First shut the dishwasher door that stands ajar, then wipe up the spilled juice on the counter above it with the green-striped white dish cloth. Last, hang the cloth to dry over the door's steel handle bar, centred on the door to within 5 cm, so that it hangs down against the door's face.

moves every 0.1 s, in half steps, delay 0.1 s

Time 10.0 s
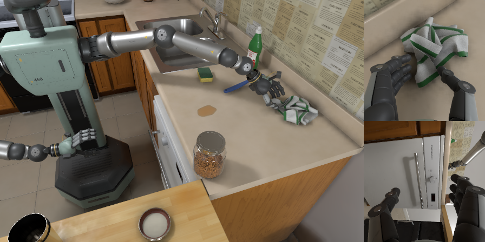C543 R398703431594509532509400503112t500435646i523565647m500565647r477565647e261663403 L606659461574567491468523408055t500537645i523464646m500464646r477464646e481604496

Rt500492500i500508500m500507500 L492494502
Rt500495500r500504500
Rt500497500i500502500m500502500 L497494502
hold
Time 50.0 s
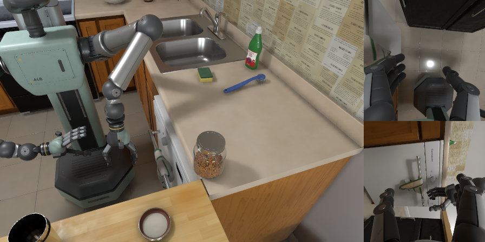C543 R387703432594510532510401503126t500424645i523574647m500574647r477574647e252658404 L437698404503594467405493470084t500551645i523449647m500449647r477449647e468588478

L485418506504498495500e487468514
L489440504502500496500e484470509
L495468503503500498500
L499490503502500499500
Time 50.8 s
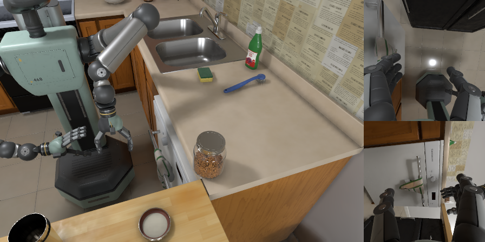C543 R387703432594510532510401503126t500424645i523574647m500574647r477574647e252659404 L434681405507595470405497469098t500559645i523443647m500443647r477443647e465579483

hold
hold
hold
L498498501
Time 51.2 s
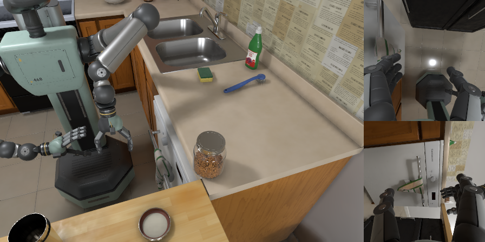C543 R387703432594510532510401503126t500424645i523574647m500574647r477574647e252659404 L434682405507595470405497469098t500559645i523443647m500443647r477443647e465579483

hold
hold
hold
hold
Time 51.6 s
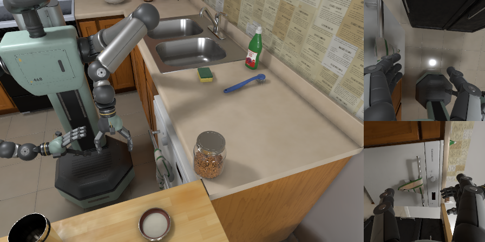C543 R387703432594510532510401503126t500424645i523574647m500574647r477574647e252659404 L434682405507595470405497469098t500559645i523443647m500443647r477443647e465579483

hold
hold
hold
hold
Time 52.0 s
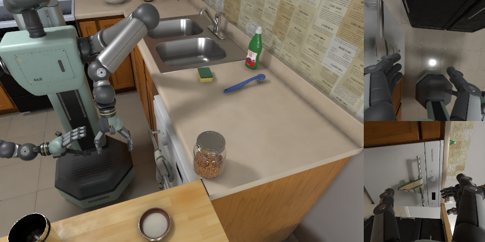C543 R387703432594510532510401503126t500424645i523574647m500574647r477574647e252659404 L434682405507595470405497469098t500559645i523443647m500443647r477443647e465579483

hold
hold
hold
hold
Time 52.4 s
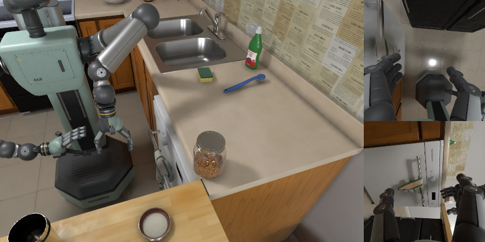C543 R387703432594510532510401503126t500424645i523574647m500574647r477574647e252659404 L434682405507595470405497469098t500559645i523443647m500443647r477443647e465579483

hold
hold
hold
hold
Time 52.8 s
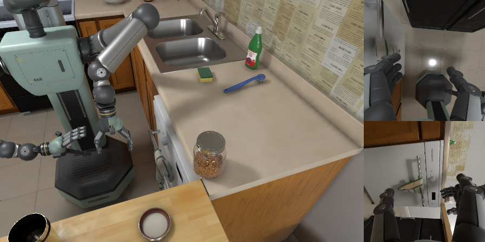C543 R387703432594510532510401503126t500424645i523574647m500574647r477574647e252659404 L434682405507595470405497469098t500559645i523443647m500443647r477443647e465579483

done
